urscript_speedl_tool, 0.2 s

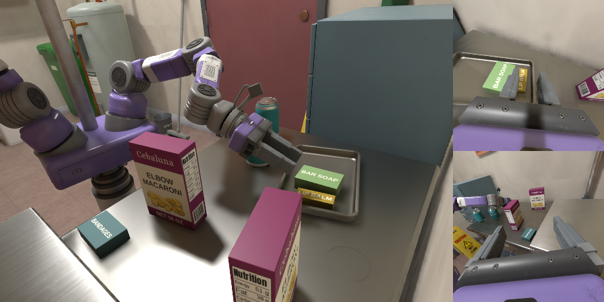R -533 140 414, 97 18 -19, -19 0 -98, 94. L 105 304 476, 79 45 -42, -47 0 -88, 37. Camera 413, -4 50 87, 100 9 0

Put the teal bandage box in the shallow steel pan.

speedl(in_tool([0.000, 0.000, 0.000, 0.00, 0.00, 0.00]), a=5) # right
rq_move(0) # right
speedl(in_tool([0.056, 0.046, -0.121, -0.08, -0.05, 0.03]), a=5) # left
rq_move(47) # left
